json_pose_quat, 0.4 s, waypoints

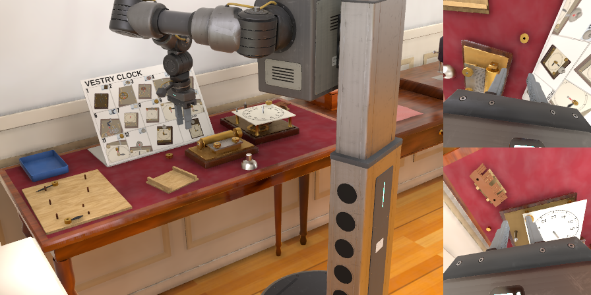R 439 -289 148, 0 -1 -100, -93 36 0, 35. L 480 140 110, 0 -2 -100, 97 -23 0, 43. Base. Camera -760 1301 738, 62 -67 -39, -75 -66 -5
{"right": {"position": [0.439, -0.289, 0.148], "rotation": [0.003, 0.564, -0.826, 0.003], "gripper": 0.035}, "left": {"position": [0.480, 0.140, 0.110], "rotation": [0.006, 0.784, 0.621, -0.008], "gripper": 0.043}, "base": [0.000, 0.000, 0.000]}

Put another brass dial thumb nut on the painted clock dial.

{"right": {"position": [0.450, -0.310, 0.151], "rotation": [0.004, 0.564, -0.826, 0.003]}, "left": {"position": [0.499, 0.200, 0.064], "rotation": [0.001, 0.773, 0.635, -0.001]}}
